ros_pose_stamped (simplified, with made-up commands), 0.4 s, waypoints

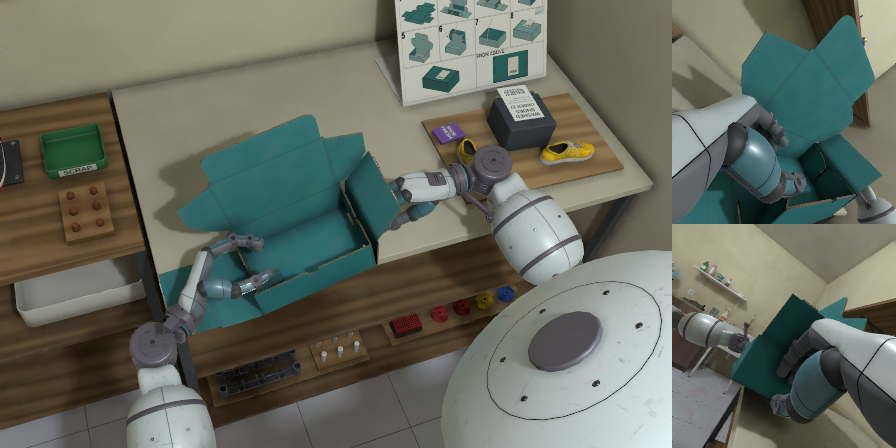R 712 -151 899, 3 73 -69, 4 68 73, 27, tips 21 33 153, 30 81 154, 6 80 153. L 699 102 890, -4 -100 -3, -99 4 -14, 49, tips 32 -25 153, 30 -94 155, 9 -95 154. Base. Camera -12 283 1995, 54 -26 -80, -35 -94 7
right_pose: {position: {x: 0.7117, y: -0.1511, z: 0.8992}, orientation: {x: 0.025, y: 0.918, z: 0.397, w: 0.007}}
right_gripper: {position: 0.0271}
right_thumb: {thumb_x: 0.0214, thumb_y: 0.0328, thumb_z: 0.1528}
right_index: {index_x: 0.0299, index_y: 0.0810, index_z: 0.1538}
right_middle: {middle_x: 0.0058, middle_y: 0.0796, middle_z: 0.1534}
left_pose: {position: {x: 0.6985, y: 0.1016, z: 0.8896}, orientation: {x: 0.459, y: -0.550, z: 0.518, w: 0.467}}
left_gripper: {position: 0.0490}
left_thumb: {thumb_x: 0.0322, thumb_y: -0.0252, thumb_z: 0.1529}
left_index: {index_x: 0.0298, index_y: -0.0941, index_z: 0.1546}
left_middle: {middle_x: 0.0086, middle_y: -0.0952, middle_z: 0.1542}
base: {forward: 0.0000, left: 0.0000, turn_left: 0.000}

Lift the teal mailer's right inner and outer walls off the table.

right_pose: {position: {x: 0.7128, y: -0.1242, z: 0.8794}, orientation: {x: 0.025, y: 0.981, z: 0.195, w: 0.000}}
right_gripper: {position: 0.0321}
right_thumb: {thumb_x: 0.0212, thumb_y: 0.0329, thumb_z: 0.1528}
right_index: {index_x: 0.0298, index_y: 0.0846, index_z: 0.1551}
right_middle: {middle_x: 0.0058, middle_y: 0.0875, middle_z: 0.1554}
left_pose: {position: {x: 0.6986, y: 0.0967, z: 0.8780}, orientation: {x: 0.461, y: -0.544, z: 0.518, w: 0.473}}
left_gripper: {position: 0.0508}
left_thumb: {thumb_x: 0.0214, thumb_y: -0.0226, thumb_z: 0.1528}
left_middle: {middle_x: 0.0062, middle_y: -0.0939, middle_z: 0.1541}
